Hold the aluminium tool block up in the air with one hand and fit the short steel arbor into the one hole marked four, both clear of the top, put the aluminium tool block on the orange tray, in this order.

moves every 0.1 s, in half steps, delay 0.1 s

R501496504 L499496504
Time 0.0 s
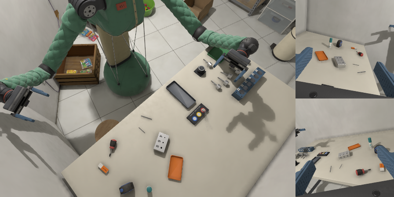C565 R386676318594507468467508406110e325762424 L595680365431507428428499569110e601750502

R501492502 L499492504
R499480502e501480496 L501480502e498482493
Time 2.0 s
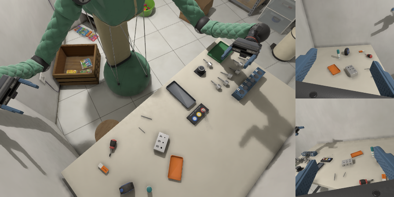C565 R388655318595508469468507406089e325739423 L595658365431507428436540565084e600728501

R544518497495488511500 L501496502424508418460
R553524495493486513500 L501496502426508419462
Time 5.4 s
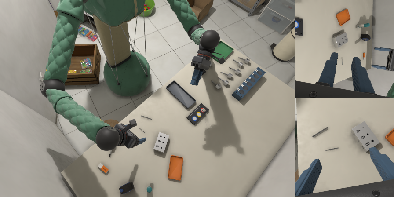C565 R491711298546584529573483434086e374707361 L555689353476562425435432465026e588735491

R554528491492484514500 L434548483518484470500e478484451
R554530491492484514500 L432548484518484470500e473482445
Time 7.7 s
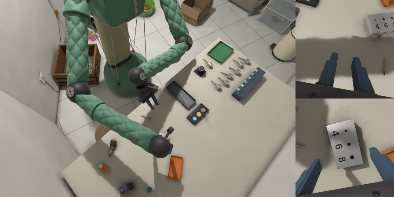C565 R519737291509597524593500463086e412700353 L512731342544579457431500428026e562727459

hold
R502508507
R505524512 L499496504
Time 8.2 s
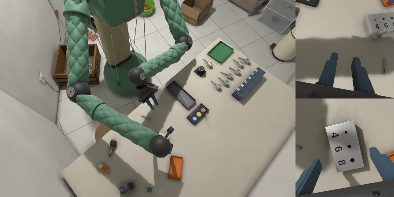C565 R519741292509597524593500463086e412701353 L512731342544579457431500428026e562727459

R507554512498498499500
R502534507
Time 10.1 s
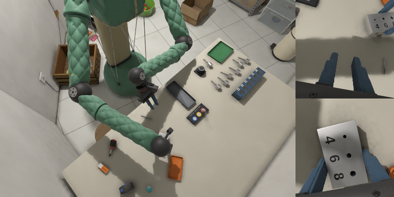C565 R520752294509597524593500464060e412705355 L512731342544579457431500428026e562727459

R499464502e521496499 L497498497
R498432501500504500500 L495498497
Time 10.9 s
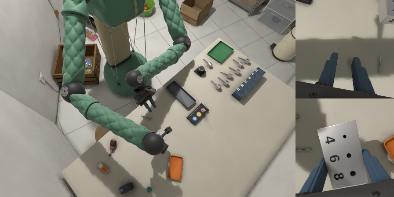C565 R513733291515597520582500442060e405701353 L508733338544579457431500428026e558726457

R462482488500538500500 L479508478
R462484488500538500500 L479508478
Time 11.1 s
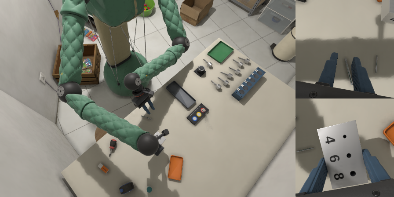C565 R509732290518597518573499431060e400701354 L506734335545579458431500428026e556726455

R462484488500536500500e480512507 L477508477
R462484488502536501500 L477508477
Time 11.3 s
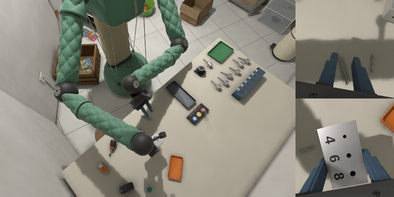C565 R505731288520597515562499422060e395702354 L504735332544579457431500428026e554725453

R462486488502538501500 L475510477
R460486487500538500500 L476510475
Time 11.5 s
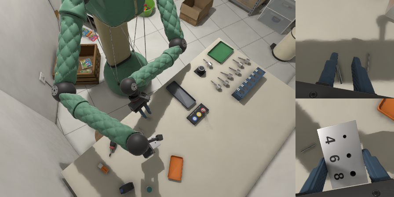C565 R501730287522597513551500414060e392703355 L501737330545579458431500428026e551725451

R460486487498538499500 L476510475
R462486488500536500500 L477508477
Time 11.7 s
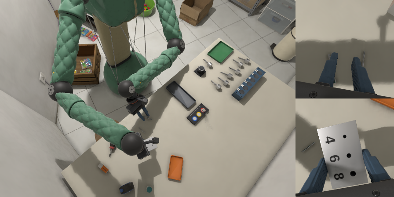C565 R497729285523597510539500408060e387703356 L498738327545579458431500428026e548724449

R462484488500538500500 L479508478
R460486487500538500500 L481506478
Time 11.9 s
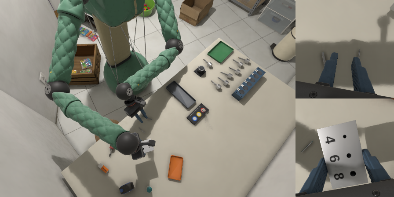C565 R493728284524597507526500403060e383703357 L496740324545579458431500428026e545723448

R460486487500538500500 L480506482
R460484487501538498500 L483504485
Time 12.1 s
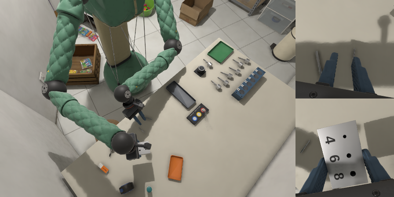C565 R488728282525597503512500401060e379703357 L494741322544579457431500428026e542722446

R460484487500536500500 L487504488
R462484488500534500500 L490502491
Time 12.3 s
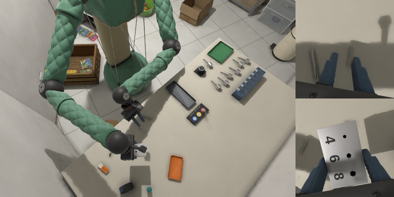C565 R484727281526597500498500400060e375702358 L492741320544579457431500428026e540722445

R465486491498532499500e490508506 L495500495
R473488493498526499500e494510507 L497498497
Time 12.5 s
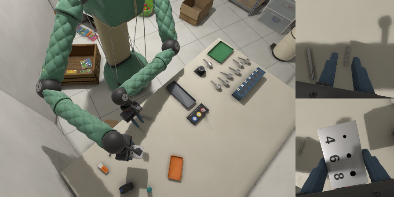C565 R480726279525597497486500401060e372702359 L491742319544579457431500428026e539721444

R484490498500516500500e501506502 L496498499
R494490500500508500500
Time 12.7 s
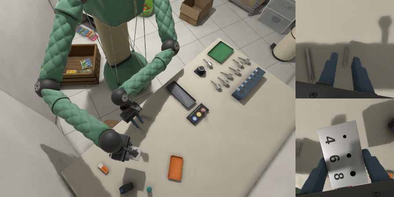C565 R478725278525597494477500403060e370703360 L491742318544579457431500428026e538721444

hold
L499496502
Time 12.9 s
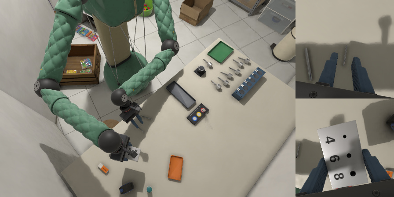C565 R477725278524597493475500403060e369702360 L490743318544579457431500428026e538721444

hold
L499498502
L500504500
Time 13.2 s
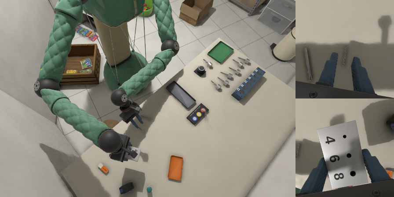C565 R477725278524597493475500403060e369702360 L490743318544579457431500428026e538721444

L503514497500498500500
L504528491500496500500
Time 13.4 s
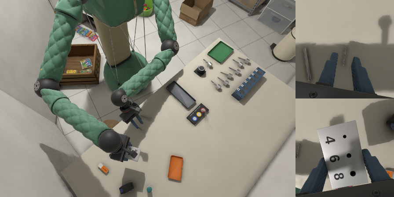C565 R477725278524597493475500403060e369702360 L490744318544579457431500428026e537721444

L505540489500496500500
L503536495
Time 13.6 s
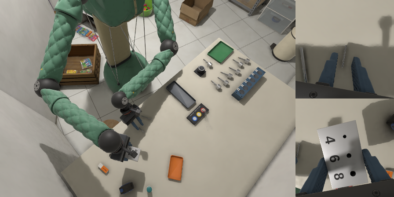C565 R477725278524597493475500403060e369702360 L491748316545579458432500427026e536722444

L502522501
R499492504 L501508504
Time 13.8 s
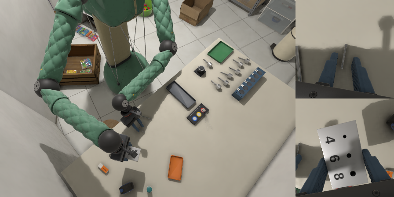C565 R477726278524597494475500403060e369702360 L491752315546579459433500426026e535722444

L501500504
hold
